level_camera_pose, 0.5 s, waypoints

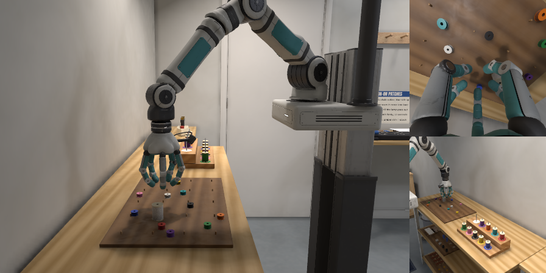R -125 298 899, 0 100 1, -44 1 -90, 46, tips 0 -31 146, 29 -10 147, 18 25 147, -18 25 147, -29 -10 146. Base. Camera 396, 0 18 98, 100 -1 0
R469574475500600501456501410046t500500500i500500500m500500500r500500500l500500500 B500500500

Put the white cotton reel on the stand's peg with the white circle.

R467579456500600500456500410046t500500499m500501499
